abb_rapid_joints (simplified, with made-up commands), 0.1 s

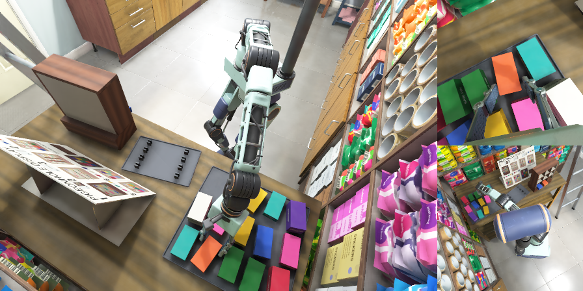R joints -53 69 -5 47 -9 44 36, 555 567 883, 35 14 -92, 37 -93 0, 64. Torso joints 397. Base. Camera 669 684 1656, -35 -46 -82, -85 52 7
MoveAbsJ [-52.9,69.5,-4.7,47.0,-9.5,44.4,36.1], v10, fine, tool0;
g_MoveTo 64.3;
Set_torso [397.2];
Set_base [0.0,0.0,0.0];

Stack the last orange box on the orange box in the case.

MoveAbsJ [-52.9,69.5,-4.7,46.9,-9.5,44.5,36.1], v10, fine, tool0;
g_MoveTo 50.3;
Set_base [0.0,-0.1,0.0];
